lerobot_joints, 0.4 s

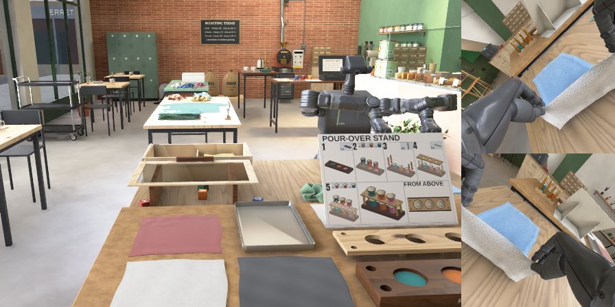R joints 116 17 -97 97 -120 76 -99, 575 23 931, 14 1 -99, 99 9 14, 0, tips 15 36 125, 21 51 126, 1 51 126, -12 46 122, -28 49 109. L joints 117 56 -98 110 65 -63 55, 578 228 931, 14 0 -99, -98 12 -14, 0, tips 16 -40 125, 22 -52 126, 5 -51 126, -12 -46 122, -28 -49 109. Torso joints 173. Base. Camera 2401 -760 1391, -97 3 -26, 3 100 0
{"right_j1.pos": 116.0, "right_j2.pos": 16.6, "right_j3.pos": -96.9, "right_j4.pos": 97.4, "right_j5.pos": -119.7, "right_j6.pos": 76.1, "right_j7.pos": -98.5, "right_grip.pos": 0, "right_thumb_x.pos": 14.6, "right_thumb_y.pos": 35.6, "right_thumb_z.pos": 124.9, "right_index_x.pos": 21.2, "right_index_y.pos": 50.7, "right_index_z.pos": 125.8, "right_middle_x.pos": 1.4, "right_middle_y.pos": 50.8, "right_middle_z.pos": 125.5, "right_ring_x.pos": -12.3, "right_ring_y.pos": 46.5, "right_ring_z.pos": 122.0, "right_little_x.pos": -27.7, "right_little_y.pos": 49.1, "right_little_z.pos": 109.4, "left_j1.pos": 117.0, "left_j2.pos": 56.3, "left_j3.pos": -98.4, "left_j4.pos": 110.1, "left_j5.pos": 64.8, "left_j6.pos": -63.2, "left_j7.pos": 54.6, "left_grip.pos": 0, "left_thumb_x.pos": 15.7, "left_thumb_y.pos": -39.7, "left_thumb_z.pos": 125.4, "left_index_x.pos": 22.2, "left_index_y.pos": -52.3, "left_index_z.pos": 126.3, "left_middle_x.pos": 4.6, "left_middle_y.pos": -50.6, "left_middle_z.pos": 125.5, "left_ring_x.pos": -12.0, "left_ring_y.pos": -46.2, "left_ring_z.pos": 121.6, "left_little_x.pos": -28.0, "left_little_y.pos": -48.9, "left_little_z.pos": 109.1, "t1.pos": 173.2, "forward.pos": 0.0, "left.pos": 0.0, "turn_left.pos": 0.0}

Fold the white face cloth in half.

{"right_j1.pos": 114.5, "right_j2.pos": 17.5, "right_j3.pos": -99.2, "right_j4.pos": 105.3, "right_j5.pos": -125.9, "right_j6.pos": 78.1, "right_j7.pos": -90.7, "right_grip.pos": 0, "right_thumb_x.pos": 20.7, "right_thumb_y.pos": 79.4, "right_thumb_z.pos": 100.3, "right_index_x.pos": 18.2, "right_index_y.pos": 24.7, "right_index_z.pos": 111.8, "right_middle_x.pos": 4.7, "right_middle_y.pos": 39.0, "right_middle_z.pos": 118.5, "right_ring_x.pos": -12.4, "right_ring_y.pos": 46.5, "right_ring_z.pos": 122.0, "right_little_x.pos": -27.0, "right_little_y.pos": 48.7, "right_little_z.pos": 109.3, "left_j1.pos": 113.9, "left_j2.pos": 60.6, "left_j3.pos": -99.2, "left_j4.pos": 118.5, "left_j5.pos": 56.6, "left_j6.pos": -62.2, "left_j7.pos": 60.9, "left_grip.pos": 0, "left_thumb_x.pos": 20.9, "left_thumb_y.pos": -85.3, "left_thumb_z.pos": 98.5, "left_index_x.pos": 17.6, "left_index_y.pos": -24.9, "left_index_z.pos": 111.8, "left_middle_x.pos": 5.5, "left_middle_y.pos": -37.6, "left_middle_z.pos": 118.6, "left_ring_x.pos": -12.0, "left_ring_y.pos": -46.4, "left_ring_z.pos": 121.7, "left_little_x.pos": -28.0, "left_little_y.pos": -48.8, "left_little_z.pos": 109.1, "t1.pos": 173.3, "forward.pos": -0.1, "left.pos": 0.0, "turn_left.pos": 0.0}
